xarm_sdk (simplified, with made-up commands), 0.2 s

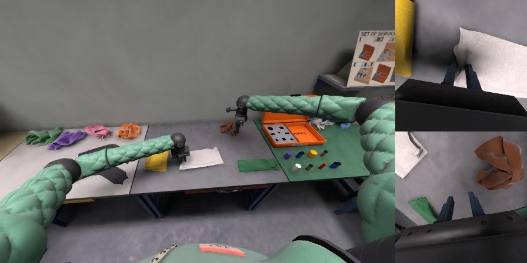R 806 -347 941, 0 0 -100, 97 -26 0, 35. L 655 49 813, 1 -4 -100, 10 -99 4, 23. Base. Head -5 44. Camera 146 -10 1581, 71 -6 -70, -9 -100 0
right.set_servo_cartesian([806.0, -346.7, 941.4, 179.9, -0.2, 74.9])
right.set_gripper_position(272)
left.set_servo_cartesian([655.0, 49.2, 813.2, 177.6, -0.1, 5.5])
left.set_gripper_position(179)
base.move(0.0, 0.0, 0.0)
head.move(-5.0, 43.9)

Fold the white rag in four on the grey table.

right.set_servo_cartesian([806.1, -346.4, 941.6, 179.9, -0.2, 74.9])
left.set_servo_cartesian([654.1, 48.0, 808.8, 177.7, 0.0, 5.5])
left.set_gripper_position(168)
